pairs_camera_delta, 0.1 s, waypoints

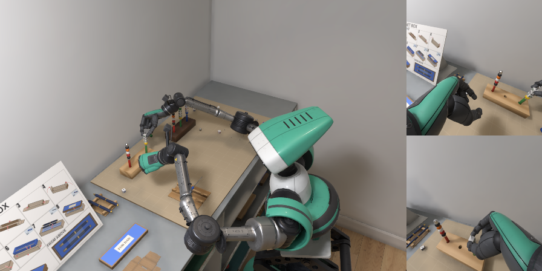R -266 -8 1625, -29 95 -9, -91 -25 32, 3, tips 16 33 124, 16 59 126, 6 44 68, -10 41 60, -21 41 55. L -224 111 1447, -14 26 96, 97 -16 18, 12, tips 15 -28 125, 15 -65 126, 6 -44 74, -10 -40 66, -22 -39 59. Base. Camera 1092, 1 -81 -58

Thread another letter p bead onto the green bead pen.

R: position x=+2 y=-4 z=-1 rotation rx=-0.1 ry=+0.6 rz=+0.5 grip=+3 thumb thumb_x=+0 thumb_y=-2 thumb_z=+0 index index_x=+0 index_y=+2 index_z=+0 middle middle_x=+0 middle_y=+0 middle_z=+0 ring ring_x=+0 ring_y=+0 ring_z=+0 little little_x=+0 little_y=+0 little_z=+0 | L: position x=-16 y=+38 z=+0 rotation rx=-4.7 ry=-4.6 rz=-4.1 grip=+1 thumb thumb_x=+0 thumb_y=+0 thumb_z=+0 index index_x=+0 index_y=+0 index_z=+0 middle middle_x=+0 middle_y=+0 middle_z=+0 ring ring_x=+0 ring_y=+0 ring_z=+0 little little_x=+0 little_y=+0 little_z=+0 | base forward=+0 left=+0 turn_left=+0.0
